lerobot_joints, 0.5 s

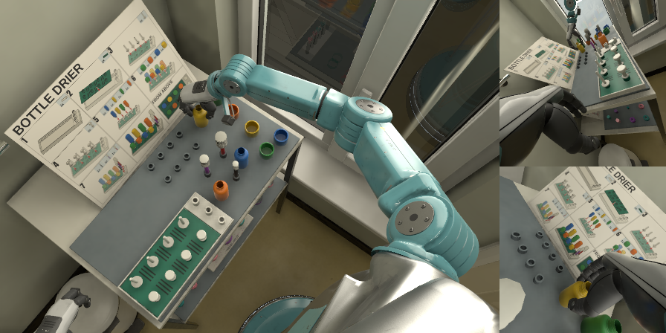R joints 45 44 -37 68 61 -50 -11, 597 -381 57, 0 0 -100, 96 28 0, 31, tips 15 22 125, 21 68 126, 4 69 126. L joints 83 44 -102 87 101 -34 -32, 521 165 82, 0 0 -100, -44 90 0, 51, tips 15 -14 125, 21 -80 126, 4 -80 125. Torso joints 317. Base. Camera 216 -3 1035, 18 -31 -93, -85 -53 1
{"right_j1.pos": 45.5, "right_j2.pos": 44.3, "right_j3.pos": -37.3, "right_j4.pos": 67.8, "right_j5.pos": 60.7, "right_j6.pos": -50.1, "right_j7.pos": -10.6, "right_grip.pos": 33, "right_thumb_x.pos": 15.3, "right_thumb_y.pos": 22.4, "right_thumb_z.pos": 124.5, "right_index_x.pos": 21.1, "right_index_y.pos": 68.3, "right_index_z.pos": 125.6, "right_middle_x.pos": 4.4, "right_middle_y.pos": 69.2, "right_middle_z.pos": 125.8, "left_j1.pos": 82.9, "left_j2.pos": 44.0, "left_j3.pos": -102.0, "left_j4.pos": 86.8, "left_j5.pos": 100.7, "left_j6.pos": -34.2, "left_j7.pos": -31.6, "left_grip.pos": 53, "left_thumb_x.pos": 15.0, "left_thumb_y.pos": -13.6, "left_thumb_z.pos": 124.6, "left_index_x.pos": 20.8, "left_index_y.pos": -80.1, "left_index_z.pos": 125.6, "left_middle_x.pos": 3.6, "left_middle_y.pos": -79.7, "left_middle_z.pos": 125.2, "t1.pos": 317.1, "forward.pos": 0.0, "left.pos": 0.0, "turn_left.pos": 0.0}

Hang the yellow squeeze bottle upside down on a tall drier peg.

{"right_j1.pos": 45.8, "right_j2.pos": 45.6, "right_j3.pos": -35.9, "right_j4.pos": 69.9, "right_j5.pos": 63.0, "right_j6.pos": -52.2, "right_j7.pos": -9.7, "right_grip.pos": 16, "right_thumb_x.pos": 15.3, "right_thumb_y.pos": 29.0, "right_thumb_z.pos": 123.3, "right_index_x.pos": 21.1, "right_index_y.pos": 67.3, "right_index_z.pos": 124.6, "right_middle_x.pos": 4.4, "right_middle_y.pos": 67.8, "right_middle_z.pos": 124.8, "left_j1.pos": 79.9, "left_j2.pos": 44.7, "left_j3.pos": -97.3, "left_j4.pos": 85.6, "left_j5.pos": 107.6, "left_j6.pos": -34.3, "left_j7.pos": -37.2, "left_grip.pos": 54, "left_thumb_x.pos": 15.2, "left_thumb_y.pos": -13.7, "left_thumb_z.pos": 124.6, "left_index_x.pos": 20.8, "left_index_y.pos": -80.3, "left_index_z.pos": 125.6, "left_middle_x.pos": 3.7, "left_middle_y.pos": -79.8, "left_middle_z.pos": 125.2, "t1.pos": 317.1, "forward.pos": 0.0, "left.pos": 0.0, "turn_left.pos": 0.0}
